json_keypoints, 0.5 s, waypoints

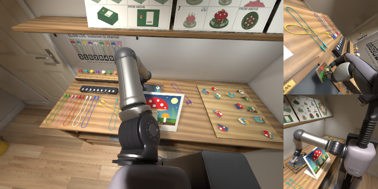R 165 -579 65, 0 1 -100, 100 -4 0, 1, tips 13 30 104, 13 50 105, 5 38 55, -8 35 49. Base. Head -85 52. Camera 56 -78 682, 5 -61 -79, -100 -9 0
{"arm": {"points": [164.6, -580.1, 185.4, 154.1, -579.0, 65.4, 175.3, -579.9, 65.4], "thumb": [12.8, 30.0, 104.5], "index": [13.1, 49.9, 105.2], "middle": [5.5, 37.8, 54.6], "ring": [-8.4, 34.8, 48.9]}, "base": [0.0, 0.0, 0.000], "head": [-1.484, 0.909]}

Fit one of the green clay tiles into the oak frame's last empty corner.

{"arm": {"points": [159.4, -578.9, 162.0, 151.5, -578.2, 41.8, 171.4, -579.5, 42.1], "thumb": [13.6, 37.5, 101.9], "index": [14.2, 42.6, 103.0], "middle": [5.4, 37.9, 54.5], "ring": [-8.4, 34.9, 48.9]}}
